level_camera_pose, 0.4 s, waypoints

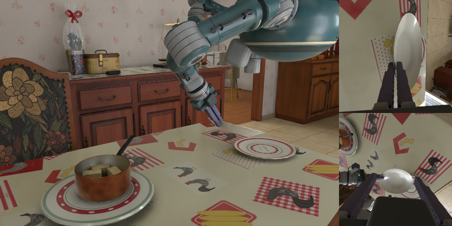R 102 51 1153, -5 92 -38, 49 36 79, 80. L 164 271 926, 50 78 37, 65 -62 44, 4. Camera 408, 0 25 97, 100 2 0
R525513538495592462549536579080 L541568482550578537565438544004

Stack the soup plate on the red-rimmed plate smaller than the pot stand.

R525513538494592462549536579080 L561584489571558539553419524000
